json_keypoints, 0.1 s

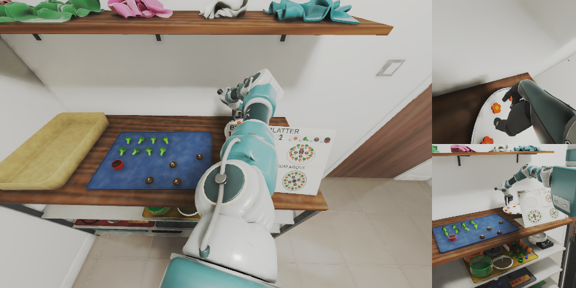R 113 -840 60, 0 -1 -100, -66 -75 1, 24, tips 15 20 124, 15 75 126, 6 43 71, -9 39 62, -21 39 56. Base. Head -76 48. Camera 69 -85 640, 16 -65 -75, -97 -24 0
{"arm": {"points": [112.6, -838.0, 179.7, 127.2, -823.1, 59.5, 97.9, -856.1, 60.0], "thumb": [15.4, 19.8, 124.3], "index": [15.4, 74.7, 125.7], "middle": [6.0, 43.3, 70.8], "ring": [-9.5, 39.5, 61.8], "little": [-21.1, 38.9, 56.1]}, "base": [0.0, 0.0, 0.000], "head": [-1.326, 0.837]}

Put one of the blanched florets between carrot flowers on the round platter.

{"arm": {"points": [140.9, -812.0, 197.3, 158.8, -798.9, 77.3, 129.3, -832.2, 77.5], "thumb": [15.6, 19.4, 124.4], "index": [15.4, 74.8, 125.7], "middle": [6.0, 44.0, 73.0], "ring": [-9.6, 39.1, 63.3], "little": [-21.0, 39.2, 58.8]}}
